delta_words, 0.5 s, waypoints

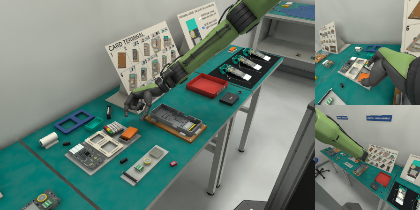R -82 539 710, -30 65 -69, -90 4 42, 29, tips 15 16 124, 15 77 125, 6 44 74, -10 41 66. Base. Camera 1443, 0 57 82, 100 0 0

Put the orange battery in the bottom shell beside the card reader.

R left 6 down 55 near 3 cw 2 tipleft 2 close 1t500500500i500500500m500500500r500500500 B500500500
